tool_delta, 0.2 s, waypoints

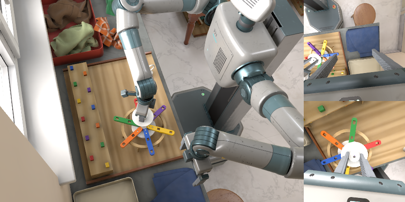R 54 1297 597, 0 100 1, 22 -1 97, 38. L 219 1098 312, 0 100 0, 29 0 -96, 128. Base. Camera 1465, 7 89 46, 100 -7 0

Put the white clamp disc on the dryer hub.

R488481507501500500490 L500500500500500500500 B500500500
